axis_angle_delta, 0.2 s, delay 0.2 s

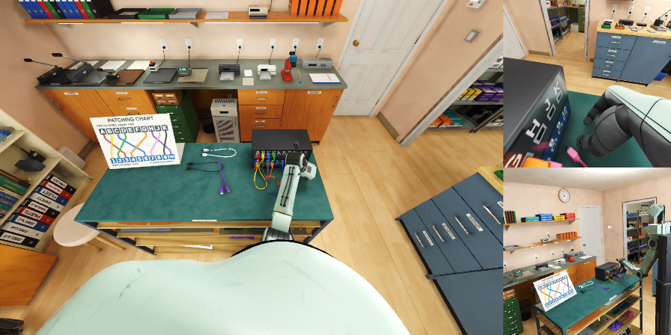R 730 85 914, 34 36 -87, 36 -90 -24, 12, tips 19 35 149, 21 78 150, 8 53 90, -13 49 80. Base. Head 30 52. Camera 96 37 1676, 53 31 -79, 50 -87 0

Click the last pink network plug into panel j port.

position: -0.6 2.8 -1.0; rotation: 0.12 0.97 0.20 2.6; gripper: 1.2; thumb: 0.0 0.0 0.0; index: 0.0 0.0 0.0; middle: -0.1 0.0 0.0; ring: 0.0 0.0 0.0
base: 0.0 0.0 0.0
head: -0.1 0.0
